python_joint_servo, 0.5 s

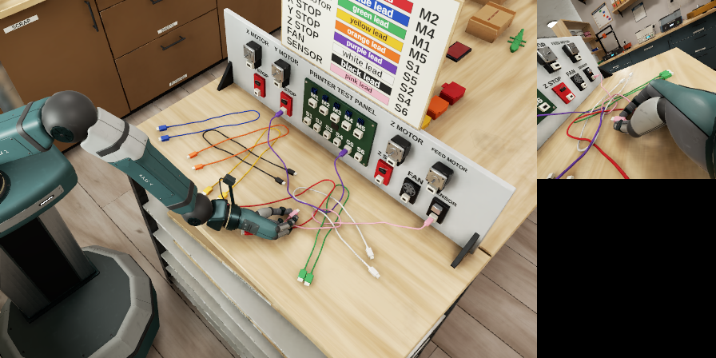R joints -43 57 94 -43 76, 570 528 9, 12 91 -39, 99 -13 0, 2, tips 17 33 125, 16 55 125, 7 45 67. Torso joints 610. Base. Camera 1023 33 1009, -45 42 -78, 69 73 -1
arm.servo_j([-0.753, 0.993, 1.640, -0.745, 1.325])
arm.gripper.move(0.002)
arm.move_thumb(0.017, 0.033, 0.125)
arm.move_index(0.016, 0.055, 0.125)
arm.move_middle(0.007, 0.045, 0.067)
torso.move(0.610)
base.move(0.000, 0.000, 0.000)

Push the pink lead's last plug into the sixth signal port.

arm.servo_j([-0.777, 0.905, 1.601, -0.615, 1.324])
arm.gripper.move(0.000)
arm.move_thumb(0.017, 0.046, 0.121)
arm.move_index(0.018, 0.044, 0.121)
arm.move_middle(0.007, 0.045, 0.063)
